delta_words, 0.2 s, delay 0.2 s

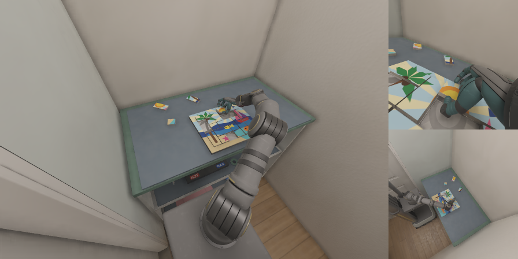R 152 543 641, -52 85 -12, -43 -14 89, 24, tips 14 14 91, 13 64 92, 6 38 53. Base. Camera 584, 0 74 67, 100 0 0

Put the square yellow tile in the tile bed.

R right 1 down 12 ccw 1 close 15t500508498i501491497m500500501
